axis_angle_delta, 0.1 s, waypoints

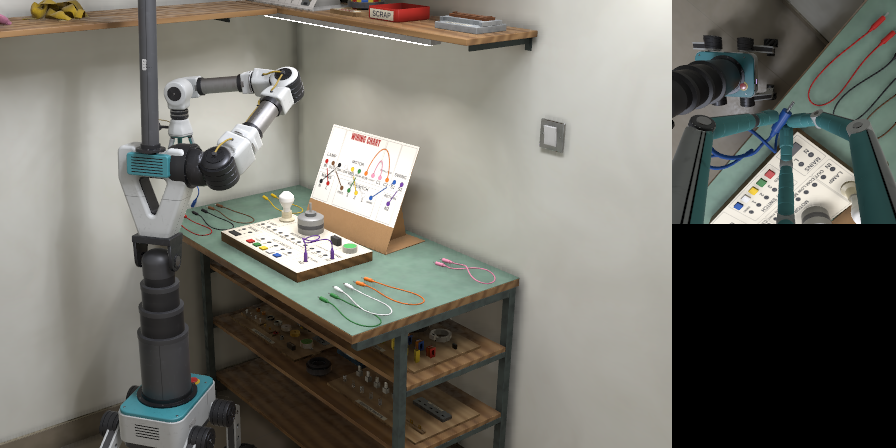R 297 40 1052, 0 0 -100, 89 -46 0, 7, tips 0 -13 199, 6 7 198, -5 6 198. Base. Camera -2350 -1278 1935, 90 27 -34, 28 -96 0

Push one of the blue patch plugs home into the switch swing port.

position: 0.2 0.6 0.0; rotation: 0.02 0.04 1.00 2.2; gripper: 0.0; thumb: 0.0 1.0 -0.3; index: -0.7 -0.7 -0.3; middle: 0.5 -0.6 -0.3
base: -0.2 0.3 -1.1
